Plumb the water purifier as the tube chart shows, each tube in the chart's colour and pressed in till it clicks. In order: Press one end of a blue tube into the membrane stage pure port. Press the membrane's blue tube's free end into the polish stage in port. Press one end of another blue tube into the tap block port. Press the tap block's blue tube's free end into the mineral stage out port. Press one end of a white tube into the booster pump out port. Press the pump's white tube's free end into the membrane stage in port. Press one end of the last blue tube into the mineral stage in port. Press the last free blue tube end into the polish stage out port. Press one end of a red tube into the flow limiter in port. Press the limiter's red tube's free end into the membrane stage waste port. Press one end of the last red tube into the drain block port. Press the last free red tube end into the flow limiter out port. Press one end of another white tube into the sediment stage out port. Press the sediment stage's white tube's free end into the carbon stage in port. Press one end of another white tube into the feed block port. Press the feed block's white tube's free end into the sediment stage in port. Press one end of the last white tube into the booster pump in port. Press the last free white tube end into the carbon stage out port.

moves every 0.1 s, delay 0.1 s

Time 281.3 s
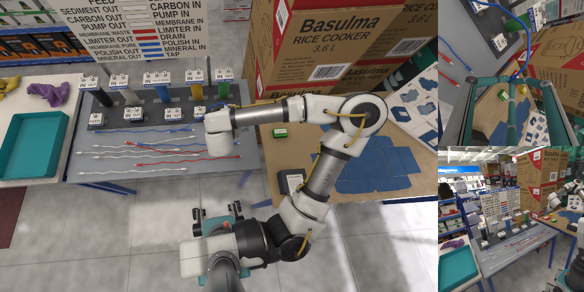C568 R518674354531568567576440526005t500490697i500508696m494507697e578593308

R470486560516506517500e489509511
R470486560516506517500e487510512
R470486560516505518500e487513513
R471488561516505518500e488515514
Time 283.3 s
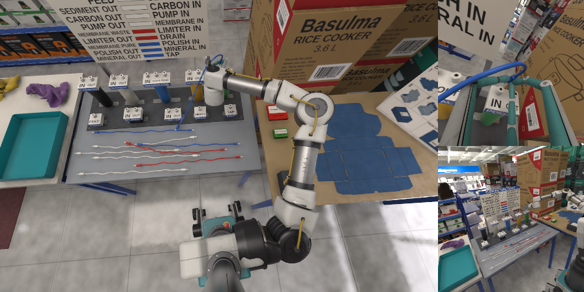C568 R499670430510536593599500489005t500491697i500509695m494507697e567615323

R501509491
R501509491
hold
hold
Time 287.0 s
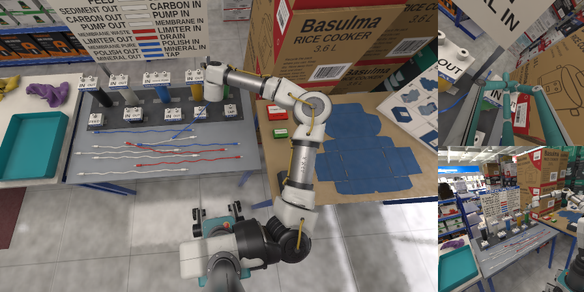C568 R498677430509547588596473504020t500510692i478500689m506483692e565614323

Rt500489505i521500507m496516504
Rt500492503i518500505
Rt500493503
hold
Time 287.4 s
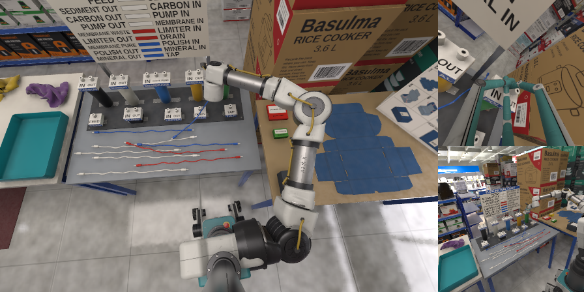C568 R498677430509547588596473504009t500505697i485502694m498487697e565614323

hold
hold
hold
hold
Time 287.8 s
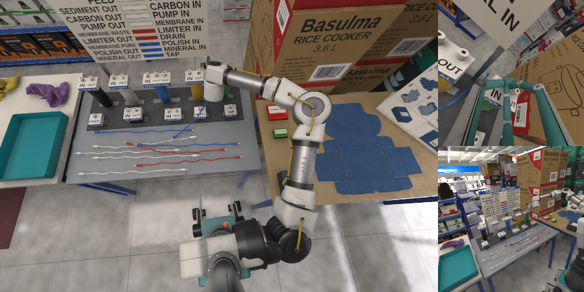C568 R498677430509547588596473504009t500505697i485503694m498488697e565614323

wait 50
Rt500492503m499511503
Rt500487503i521502506m495514503
Rt500479503i528506506m487518503
Rt500474503i533509506m482521503
Rt500476502i530508505m485521503
Rt500491500i512504500m494509500
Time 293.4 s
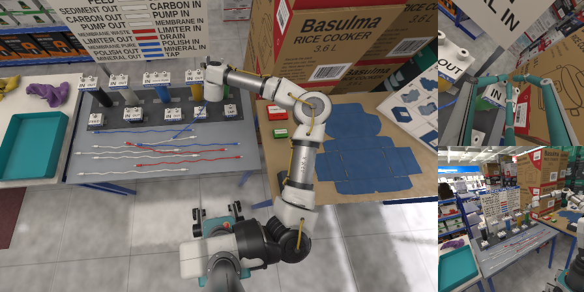C568 R498677430509547588596473504020t500482700i513509700m484506700e565614323

Ri504501500
hold
R499497497
R498492486
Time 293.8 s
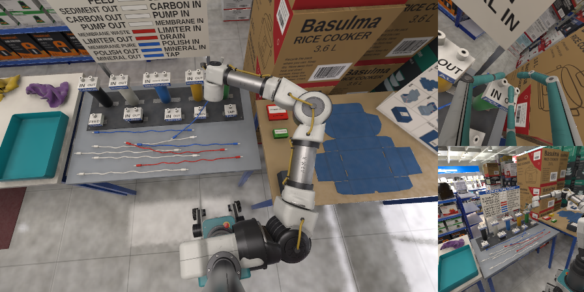C568 R498677430509547588596473504032t500477700i519511700m481511699e565614323

R497485472
R495481454497502503500
R493480442494504506500
R492484434491506509500
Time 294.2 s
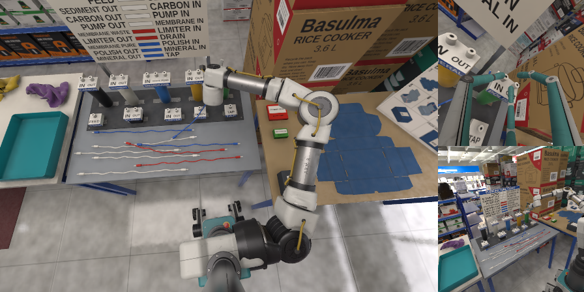C568 R497673420509549587597475504032t500477700i520511700m481511699e567611321

R492489432488508512500e510485490
R491493431486510513500
R488495432485511514500
R481501435484512513500
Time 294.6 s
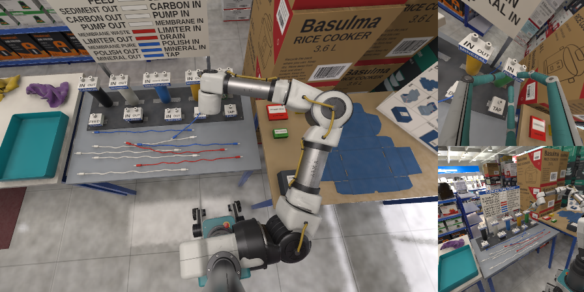C568 R494670398509560579599488498032t500477700i520511700m480511699e571605318

R473506442484513513500
R462515452484514513500
R453522461484515512500
R447527469485515511500e452514515
